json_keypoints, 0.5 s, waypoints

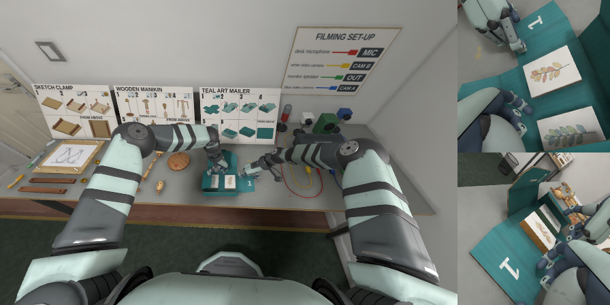R 507 -72 1, -1 9 -100, -6 99 9, 30, tips 13 10 91, 13 69 91, 5 36 63, -8 34 56. L 504 85 26, -27 42 -87, -46 73 50, 42, tips 12 -2 99, 12 -76 100, 5 -37 62, -8 -34 56. Base. Camera 128 3 665, 63 3 -78, 5 -100 0
{"right": {"points": [508.2, -83.2, 120.3, 508.8, -97.3, -1.5, 506.1, -47.3, 3.1], "thumb": [12.6, 9.6, 90.9], "index": [12.9, 68.6, 91.2], "middle": [5.3, 36.3, 62.6], "ring": [-8.4, 34.0, 55.6]}, "left": {"points": [536.5, 35.1, 130.5, 490.1, 108.0, 41.7, 518.8, 62.7, 11.0], "thumb": [12.1, -2.0, 99.1], "index": [12.4, -76.1, 99.6], "middle": [5.4, -36.8, 62.1], "ring": [-8.1, -33.7, 55.8]}, "base": [0.0, 0.0, 0.000]}

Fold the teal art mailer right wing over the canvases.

{"right": {"points": [509.0, -79.4, 128.8, 509.1, -92.3, 7.1, 506.4, -43.7, 11.7], "thumb": [13.1, 10.6, 90.8], "index": [12.9, 68.6, 91.1], "ring": [-8.1, 34.0, 56.0]}, "left": {"points": [535.8, 35.2, 122.4, 486.9, 111.6, 36.7, 518.1, 61.9, 1.8], "thumb": [12.8, -2.9, 98.0], "index": [13.4, -90.1, 98.6], "middle": [5.4, -36.8, 62.0]}}
